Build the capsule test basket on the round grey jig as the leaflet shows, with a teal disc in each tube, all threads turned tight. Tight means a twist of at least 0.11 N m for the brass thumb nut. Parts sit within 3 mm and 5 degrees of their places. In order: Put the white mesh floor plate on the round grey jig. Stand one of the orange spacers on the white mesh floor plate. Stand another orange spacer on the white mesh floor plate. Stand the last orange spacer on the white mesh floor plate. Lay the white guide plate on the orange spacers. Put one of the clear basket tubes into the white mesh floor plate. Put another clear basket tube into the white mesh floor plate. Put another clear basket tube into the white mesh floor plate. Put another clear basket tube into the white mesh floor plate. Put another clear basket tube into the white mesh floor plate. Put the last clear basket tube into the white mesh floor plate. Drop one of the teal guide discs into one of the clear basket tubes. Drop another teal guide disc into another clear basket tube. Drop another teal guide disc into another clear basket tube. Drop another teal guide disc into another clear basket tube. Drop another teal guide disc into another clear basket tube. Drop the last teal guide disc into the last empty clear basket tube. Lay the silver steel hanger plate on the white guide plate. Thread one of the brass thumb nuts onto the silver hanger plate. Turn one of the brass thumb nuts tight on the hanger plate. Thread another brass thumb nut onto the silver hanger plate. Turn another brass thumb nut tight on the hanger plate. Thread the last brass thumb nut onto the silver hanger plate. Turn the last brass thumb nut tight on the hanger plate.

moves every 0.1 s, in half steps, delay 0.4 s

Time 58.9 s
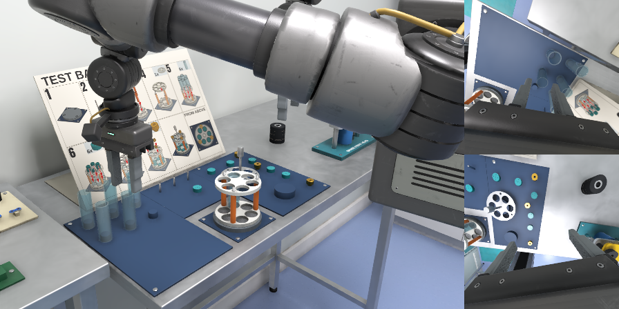C525 R534589508500600500537500593104e579500545 L451604439500600500415500553040e459509383

hold
L500500500
L500500500500500502481
hold
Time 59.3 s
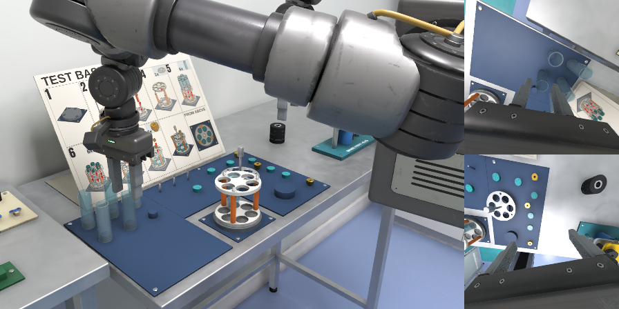C525 R534589508500600500537500593104e579500545 L450608439500600500415501553040e459512384

hold
hold
hold
hold
hold
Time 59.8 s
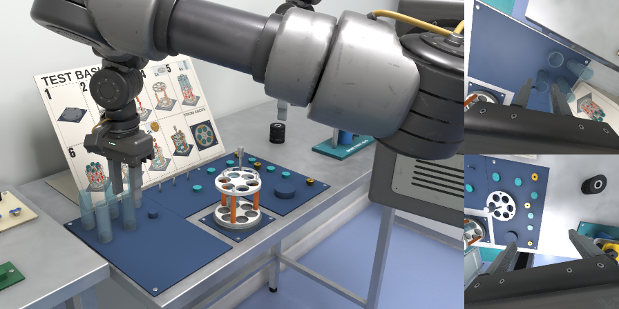C525 R534589508500600500537500593104e579500545 L450609439500600500415500553030e459513384

hold
L502482500
L502464500e506470497
L510444501
L520432504
L535424508
L551426512
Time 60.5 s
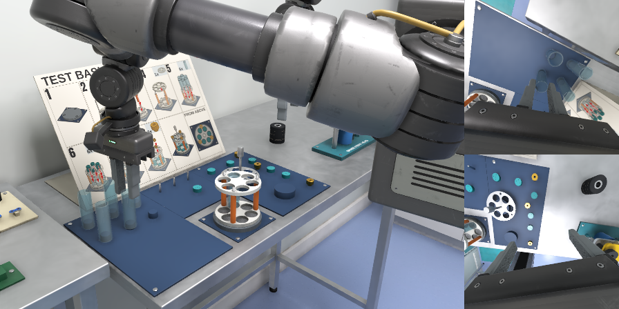C525 R534589508500600500537500593104e579500545 L450607439500600500415500553025e459512384

L569436515
L582448518
L594464520e521468523
L602478523e522474533
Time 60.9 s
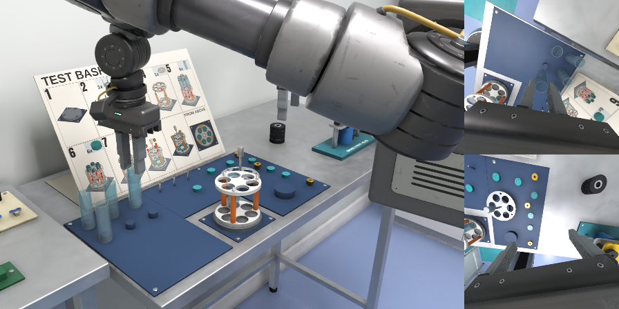C525 R534589508500600500537500593104e579500545 L457592440499600500415499553025e462501383

L602494523e521486541
L600504524
L586510521
L568510517
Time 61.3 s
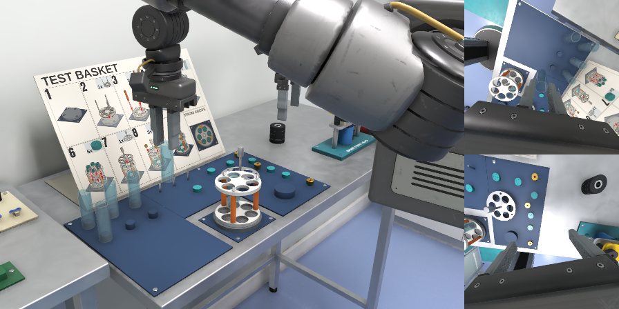C525 R534589508500600500537500593104e579500545 L472584444499600500415499553025e465495385

L549510510
L532510506
L516506502
hold
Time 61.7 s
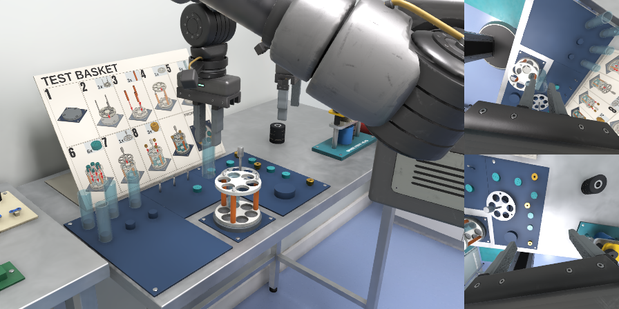C525 R534589508500600499537500593104e579500545 L492585449499600500415499553025e470494396

hold
hold
L500502500
L500506500
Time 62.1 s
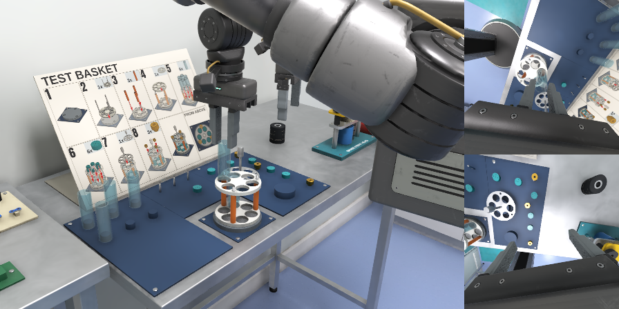C525 R534589508500600500537500593104e579500545 L497586449500600500415500553025e471495399

L500514500
L500522500
L500538500
L500554500
L500564500
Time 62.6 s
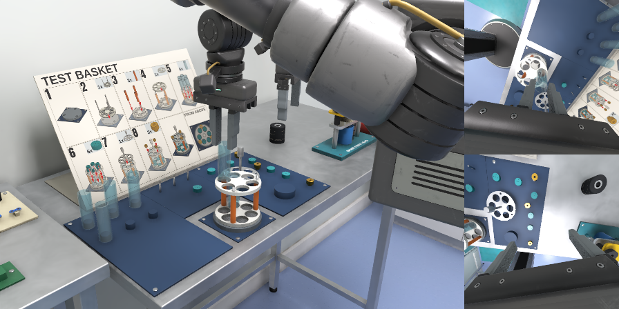C525 R534589508500600500537500593104e579500545 L497587450500600500415500553025e470495399

L500564500e494540515
L500550500
L500532498
L502514498500500500500
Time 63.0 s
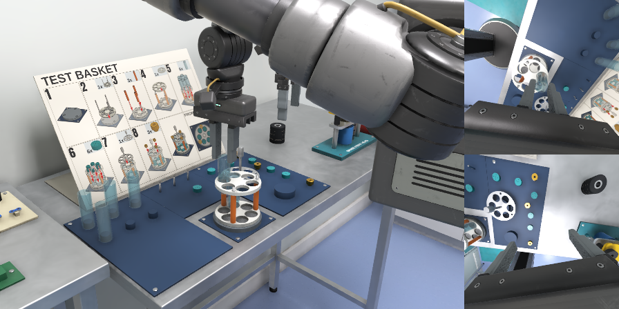C525 R534589508500600500537500593104e579500545 L496595450500600499415500553025e469501401

hold
L500500500
hold
hold
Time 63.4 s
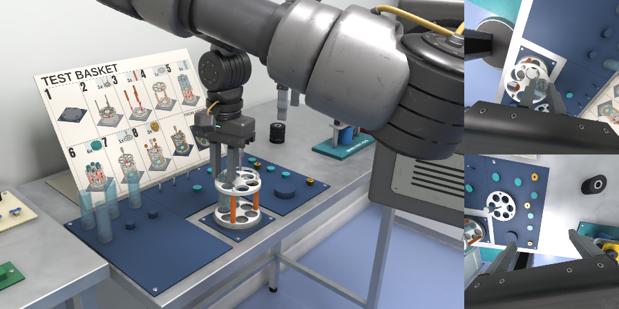C525 R534589508500600500537500593104e579500545 L496604450500600499415500553025e468508403

hold
L500500500500500500510
L500500500500500500509
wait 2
L500490500
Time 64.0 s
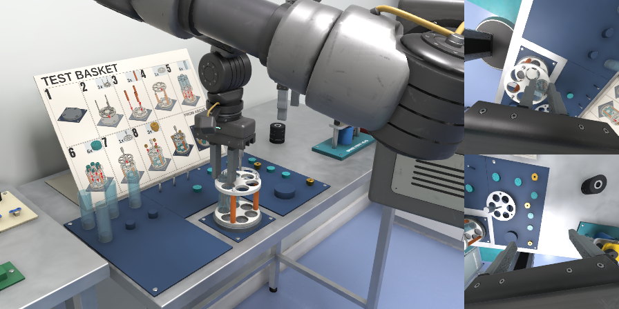C525 R534589508500600500537500593104e579500545 L496605449500600499415500553025e468508403

L500476500
L492462501500496500500
L479454503500492500500
L461456509500486500500
